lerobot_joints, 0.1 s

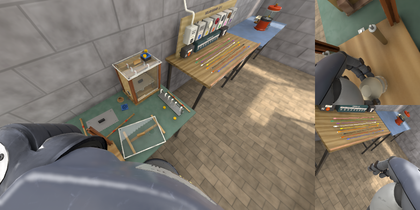R joints -7 125 28 103 111 -65 29, 497 -355 1377, 0 0 -100, 100 0 0, 96, tips 15 -12 123, 21 106 124, 4 106 125, -13 107 122, -28 104 102. L joints -65 0 29 123 19 -75 141, 0 385 801, 37 -11 -92, 89 -26 38, 35, tips 15 -18 124, 25 -68 125, 7 -69 126, -10 -40 61, -21 -40 56. Torso joints 824. Base. Head 21 56. Camera 116 25 1523, 52 20 -83, 36 -93 0
{"right_j1.pos": -7.1, "right_j2.pos": 124.8, "right_j3.pos": 27.6, "right_j4.pos": 102.6, "right_j5.pos": 111.1, "right_j6.pos": -64.9, "right_j7.pos": 28.9, "right_grip.pos": 100, "right_thumb_x.pos": 14.9, "right_thumb_y.pos": -12.0, "right_thumb_z.pos": 123.1, "right_index_x.pos": 21.1, "right_index_y.pos": 105.6, "right_index_z.pos": 124.2, "right_middle_x.pos": 3.9, "right_middle_y.pos": 106.3, "right_middle_z.pos": 125.3, "right_ring_x.pos": -12.5, "right_ring_y.pos": 106.7, "right_ring_z.pos": 121.6, "right_little_x.pos": -28.2, "right_little_y.pos": 104.4, "right_little_z.pos": 102.2, "left_j1.pos": -65.4, "left_j2.pos": 0.2, "left_j3.pos": 28.8, "left_j4.pos": 123.5, "left_j5.pos": 19.2, "left_j6.pos": -75.2, "left_j7.pos": 140.7, "left_grip.pos": 37, "left_thumb_x.pos": 15.3, "left_thumb_y.pos": -18.2, "left_thumb_z.pos": 124.5, "left_index_x.pos": 24.5, "left_index_y.pos": -68.4, "left_index_z.pos": 125.4, "left_middle_x.pos": 6.7, "left_middle_y.pos": -68.6, "left_middle_z.pos": 125.8, "left_ring_x.pos": -10.0, "left_ring_y.pos": -40.1, "left_ring_z.pos": 61.3, "left_little_x.pos": -21.0, "left_little_y.pos": -40.1, "left_little_z.pos": 55.5, "t1.pos": 824.2, "forward.pos": 0.0, "left.pos": 0.0, "turn_left.pos": 0.0, "pan.pos": 20.9, "tilt.pos": 56.4}

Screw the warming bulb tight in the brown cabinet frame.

{"right_j1.pos": -7.2, "right_j2.pos": 124.8, "right_j3.pos": 27.6, "right_j4.pos": 102.5, "right_j5.pos": 111.1, "right_j6.pos": -64.8, "right_j7.pos": 28.8, "right_grip.pos": 100, "right_thumb_x.pos": 14.9, "right_thumb_y.pos": -12.0, "right_thumb_z.pos": 123.1, "right_index_x.pos": 21.1, "right_index_y.pos": 105.6, "right_index_z.pos": 124.3, "right_middle_x.pos": 3.9, "right_middle_y.pos": 106.3, "right_middle_z.pos": 125.3, "right_ring_x.pos": -12.6, "right_ring_y.pos": 106.7, "right_ring_z.pos": 121.6, "right_little_x.pos": -28.2, "right_little_y.pos": 104.3, "right_little_z.pos": 102.2, "left_j1.pos": -66.7, "left_j2.pos": 0.5, "left_j3.pos": 28.1, "left_j4.pos": 123.6, "left_j5.pos": 16.3, "left_j6.pos": -70.8, "left_j7.pos": 124.6, "left_grip.pos": 22, "left_thumb_x.pos": 17.0, "left_thumb_y.pos": -42.4, "left_thumb_z.pos": 119.3, "left_index_x.pos": 22.7, "left_index_y.pos": -56.4, "left_index_z.pos": 122.4, "left_middle_x.pos": 6.2, "left_middle_y.pos": -55.6, "left_middle_z.pos": 121.5, "left_ring_x.pos": -10.0, "left_ring_y.pos": -40.6, "left_ring_z.pos": 58.7, "left_little_x.pos": -21.0, "left_little_y.pos": -40.0, "left_little_z.pos": 53.5, "t1.pos": 824.1, "forward.pos": 0.0, "left.pos": 0.0, "turn_left.pos": 0.0, "pan.pos": 20.8, "tilt.pos": 56.4}
